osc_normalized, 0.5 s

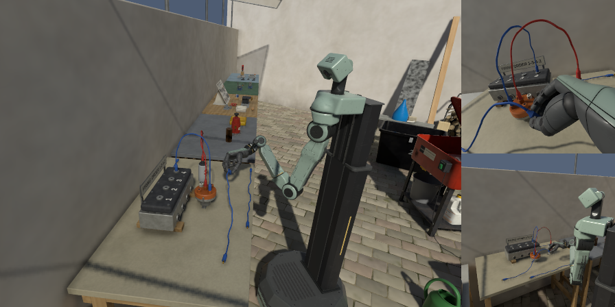R 492 -191 159, 41 66 -63, 88 -47 8, 10, tips 19 39 149, 31 68 150, 8 68 150, -13 52 67. Base. Camera 887 1122 870, -26 -88 -40, -96 27 4

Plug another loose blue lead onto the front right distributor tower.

[0.340, 0.134, 0.119, 0.503, -0.267, -0.101, 0.99, 0.000, 0.000, 0.000, 0.000, 0.000, 0.000, 0.000, 0.000, 0.000, 0.000, 0.000, 0.000, 0.000, 0.000, 0.000]
